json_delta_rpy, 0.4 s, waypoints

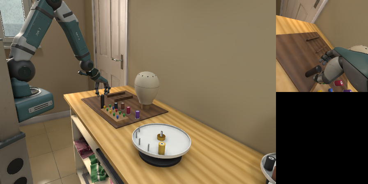R 498 -96 909, 0 0 -100, 97 -24 0, 44, tips 15 17 124, 24 76 125, 6 76 125. Camera -417 -800 1308, 85 42 -32, 45 -89 3

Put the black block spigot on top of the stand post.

{"arm": {"position": {"x": 0.7, "y": -0.5, "z": -36.0}, "rotation": {"roll": 0.0, "pitch": -0.1, "yaw": 0.0}, "grip": 0.35, "thumb": {"thumb_x": 0.0, "thumb_y": 5.2, "thumb_z": 0.0}, "index": {"index_x": 0.0, "index_y": -5.0, "index_z": 0.0}, "middle": {"middle_x": 0.0, "middle_y": -5.9, "middle_z": 0.0}}}
